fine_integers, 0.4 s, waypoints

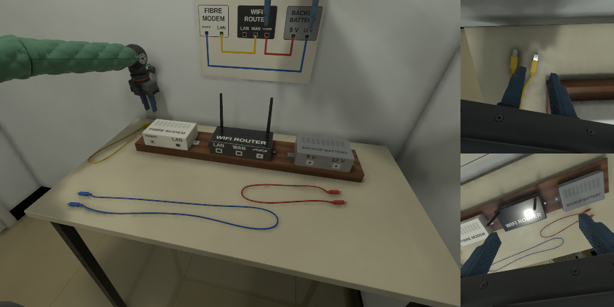R 879 125 429, 0 0 -100, 0 -100 0, 110. L 869 653 95, 10 -2 -99, -13 -99 0, 32. Camera 147 35 500, 76 27 -59, 34 -94 0
87908,12484,42871,31390,3,-31,11000,86881,65275,9491,31214,-2100,1609,3165

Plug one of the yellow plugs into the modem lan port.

87815,12516,42935,31401,-5,-13,11000,87717,65361,4704,31187,-2150,1836,3165
